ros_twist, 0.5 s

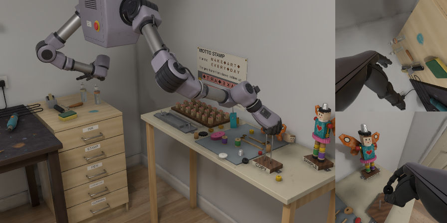R 391 -628 974, 38 18 -91, 26 -96 -8, 12, tips 14 27 125, 22 66 126, 5 44 66, -12 42 59, -28 39 53. L 23 484 1012, -69 59 -42, -71 -66 24, 96, tips 15 12 123, 26 -105 124, 5 -106 125, -16 -106 122, -40 -102 103. Base. Camera -752 -1592 1643, 51 78 -37, 83 -56 -3

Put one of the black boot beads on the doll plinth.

right_twist: {linear: {x: 0.006, y: 0.000, z: -0.035}, angular: {x: 0.00, y: -0.02, z: -0.02}}
right_gripper: {position: 0.000}
right_thumb: {thumb_x: 0.000, thumb_y: 0.000, thumb_z: 0.000}
right_index: {index_x: 0.000, index_y: 0.000, index_z: 0.000}
right_middle: {middle_x: 0.000, middle_y: 0.000, middle_z: 0.000}
right_ring: {ring_x: 0.000, ring_y: 0.000, ring_z: 0.000}
right_little: {little_x: 0.000, little_y: 0.000, little_z: 0.000}
left_twist: {linear: {x: 0.000, y: 0.000, z: 0.000}, angular: {x: 0.00, y: 0.00, z: 0.00}}
left_gripper: {position: 0.096}
left_thumb: {thumb_x: 0.000, thumb_y: 0.000, thumb_z: 0.000}
left_index: {index_x: 0.000, index_y: 0.000, index_z: 0.000}
left_middle: {middle_x: 0.000, middle_y: 0.000, middle_z: 0.000}
left_ring: {ring_x: 0.000, ring_y: 0.000, ring_z: 0.000}
left_little: {little_x: 0.000, little_y: 0.000, little_z: 0.000}
cmd_vel: {linear: {x: 0.000, y: 0.000}, angular: {z: 0.000}}
